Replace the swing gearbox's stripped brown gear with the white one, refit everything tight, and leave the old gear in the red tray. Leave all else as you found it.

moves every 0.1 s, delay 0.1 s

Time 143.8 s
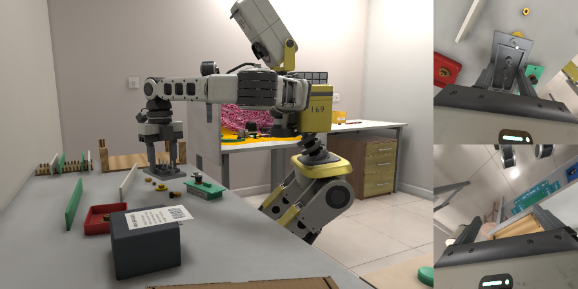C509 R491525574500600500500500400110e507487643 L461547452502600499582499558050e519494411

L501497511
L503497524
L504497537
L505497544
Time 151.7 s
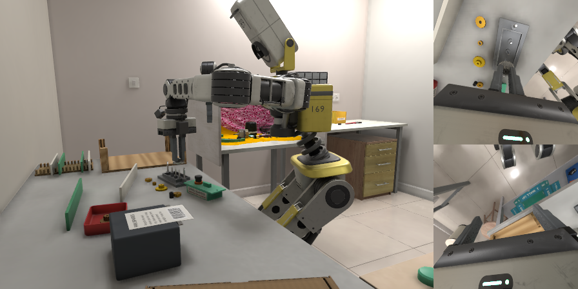C509 R491525574500600500500500400110e507487643 L468547482500600500582500557014e506492421

L500517501
L501512501
L501506500
hold
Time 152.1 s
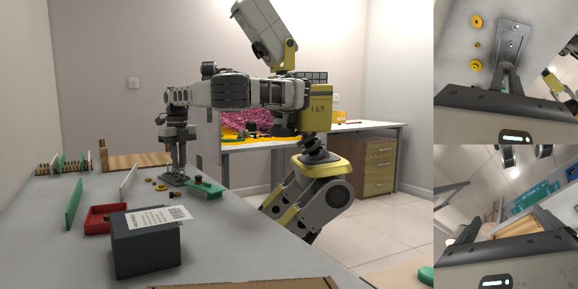C509 R491525574500600500500500400110e507487643 L468552482500600500582500558014e506495421

hold
L501504499
L501503499
L500503499
L500503499500500500500
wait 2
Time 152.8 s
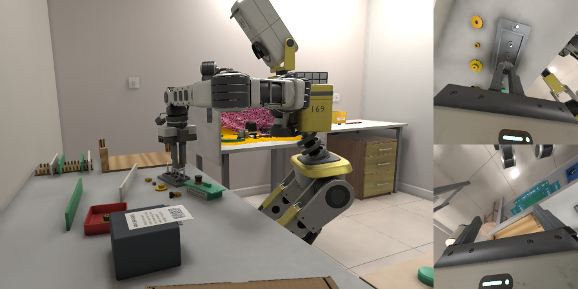C509 R491525574500600500500500400110e507487643 L468552482499600500582500557014e506495421

L501503498
hold
L501503499
L501503500
hold
L501503501
hold
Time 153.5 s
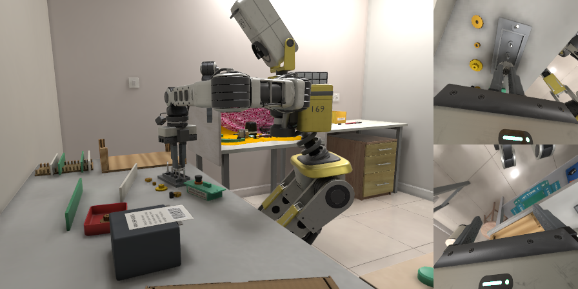C509 R491525574500600500500500400110e507487643 L468552482499600500582501558014e506495421

L500503500
hold
L499503499
hold
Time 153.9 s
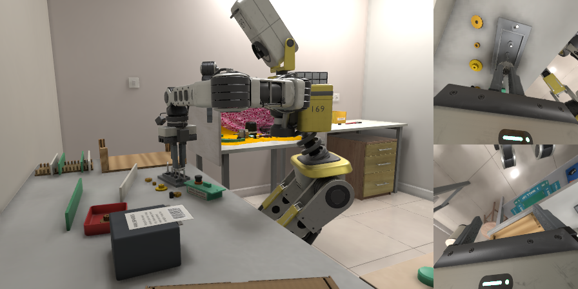C509 R491525574500600500500500400110e507487643 L468552482499600500582500558014e506495421

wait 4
L500503498
hold
L501503498
L502503498
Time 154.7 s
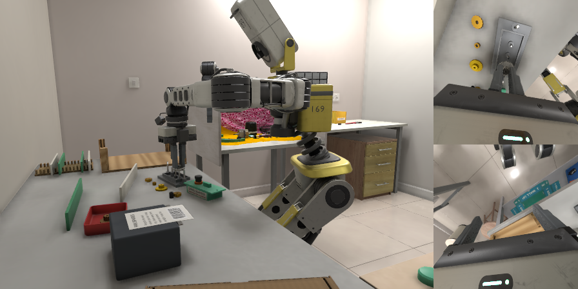C509 R491525574500600500500500400110e507487643 L467552482499600501582500557014e506495421

L502503499
L502503501
L501500502
L500499502
